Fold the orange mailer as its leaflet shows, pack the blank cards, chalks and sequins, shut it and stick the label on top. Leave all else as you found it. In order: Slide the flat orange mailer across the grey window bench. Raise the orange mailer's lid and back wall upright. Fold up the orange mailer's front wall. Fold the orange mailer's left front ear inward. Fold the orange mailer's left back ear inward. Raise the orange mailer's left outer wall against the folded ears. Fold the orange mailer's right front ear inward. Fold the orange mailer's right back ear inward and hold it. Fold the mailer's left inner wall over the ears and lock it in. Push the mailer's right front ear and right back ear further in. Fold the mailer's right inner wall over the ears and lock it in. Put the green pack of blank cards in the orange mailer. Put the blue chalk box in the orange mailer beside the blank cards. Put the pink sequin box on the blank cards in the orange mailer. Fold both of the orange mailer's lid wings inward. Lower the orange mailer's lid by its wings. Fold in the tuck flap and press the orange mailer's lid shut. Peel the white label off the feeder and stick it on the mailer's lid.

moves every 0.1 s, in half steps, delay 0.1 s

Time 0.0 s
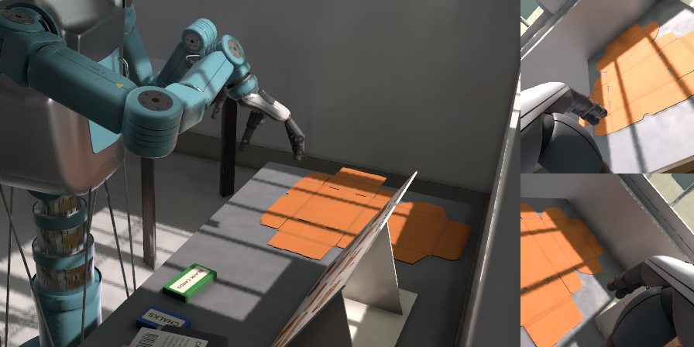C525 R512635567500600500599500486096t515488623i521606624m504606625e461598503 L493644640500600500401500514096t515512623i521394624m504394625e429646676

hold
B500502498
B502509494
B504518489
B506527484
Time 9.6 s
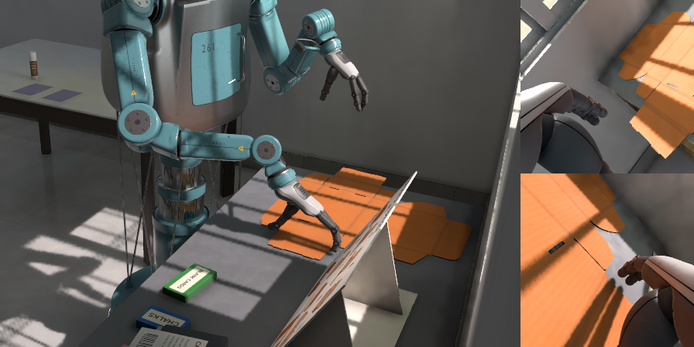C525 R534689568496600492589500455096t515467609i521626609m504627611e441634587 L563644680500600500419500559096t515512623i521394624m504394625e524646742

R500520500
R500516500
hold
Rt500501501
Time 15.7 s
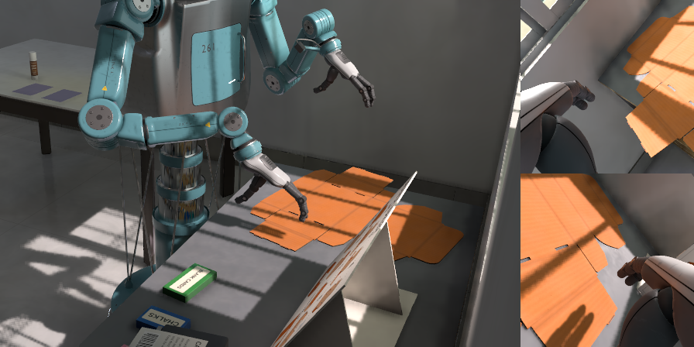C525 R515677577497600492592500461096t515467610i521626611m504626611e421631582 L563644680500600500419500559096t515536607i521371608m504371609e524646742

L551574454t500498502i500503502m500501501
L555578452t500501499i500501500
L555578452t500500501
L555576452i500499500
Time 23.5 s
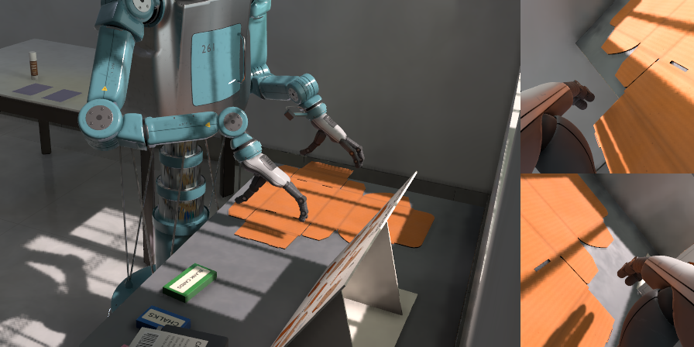C525 R515677577497600492592500461096t515467610i521626611m504626611e421631582 L559684673500600499409500542096t515536606i521370607m504370608e502650747

L511450521
L505474510
L501494503
hold
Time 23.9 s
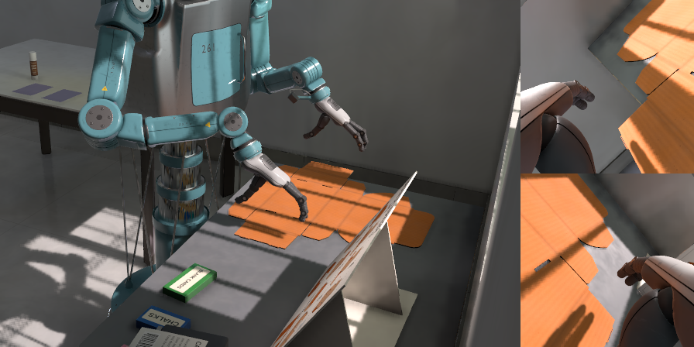C525 R515677577497600492592500461096t515467610i521626611m504626611e421631582 L560676676500600500409500542096t515536606i521370607m504370608e504650748

hold
Lt500499501i500501502m500501501
Lt500495506i498506507m500515506
Lt503488511i496515513m500558502
Lt499481514i495518513m501578478
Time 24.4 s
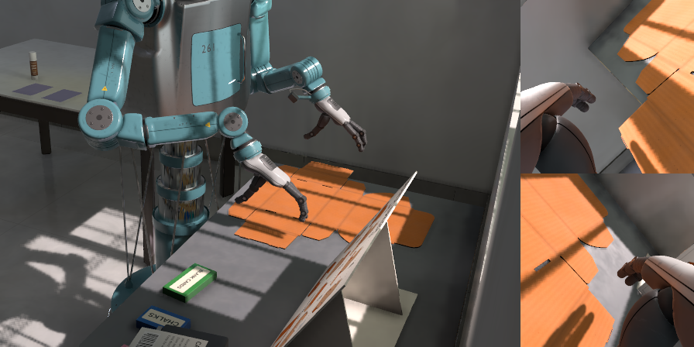C525 R515677577496600492592500461096t515467610i521626611m504626611e421631582 L560676676500600500409500542096t516531612i519376614m504394615e504650748

Lt502482511i497519510m502562462
hold
Lt500494502
Lm501502494
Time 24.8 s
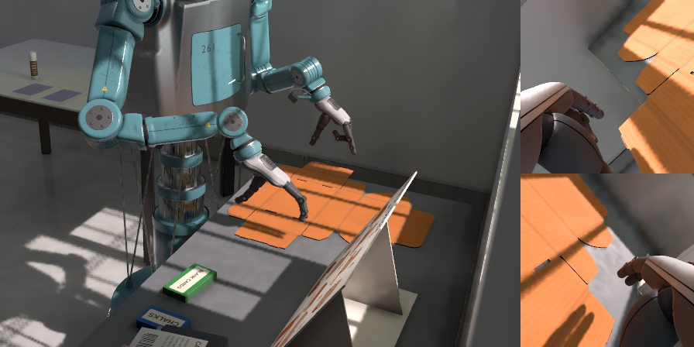C525 R515677577496600492592500461096t515467610i521626611m504626611e421631582 L560676676500600500409500542073t517513623i516394624m506455578e504650748

hold
Lt499500500
Rt500500501i500499501m500499501
Rt500504505i498494505m500480505
Rt503510508i496487509m500444498
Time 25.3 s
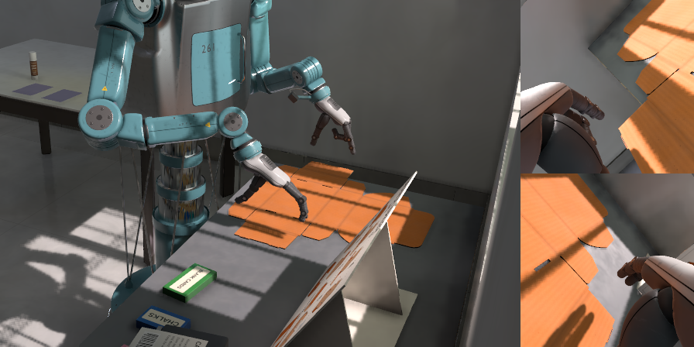C525 R515677577496600492592500461096t515468610i521626611m504626612e421631582 L560676676500600500409500542072t515513623i516394624m506456575e504650748

Rt502516510i495483511m501430477
Rt501516509i496485508m502444459
Rt501511505
Rt500505502
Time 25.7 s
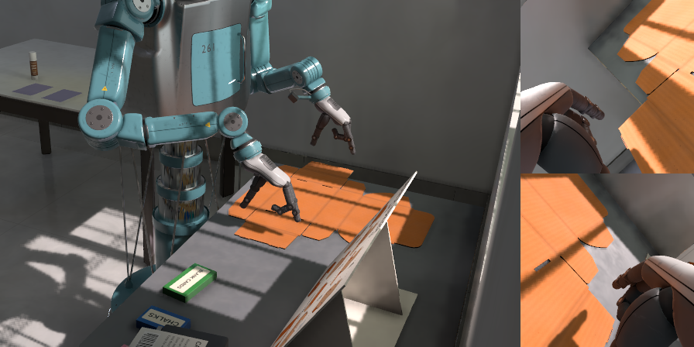C525 R515677577496600492592500461078t517485622i516607623m505548584e421631582 L560676676500600500409500542072t515512623i516394624m506456575e504650748

Rt498501501m500498495
Rt498500500i500503499m500499498
hold
hold
